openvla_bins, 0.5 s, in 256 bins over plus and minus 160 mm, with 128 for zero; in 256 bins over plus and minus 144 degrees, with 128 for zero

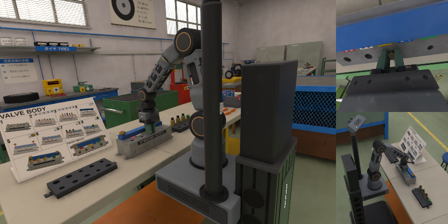R -91 94 978, 7 97 25, 66 -23 71, 15. Base. Camera 1262, -7 -97 -24

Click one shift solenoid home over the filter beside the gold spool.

128 116 127 128 128 128 112 128 128 128
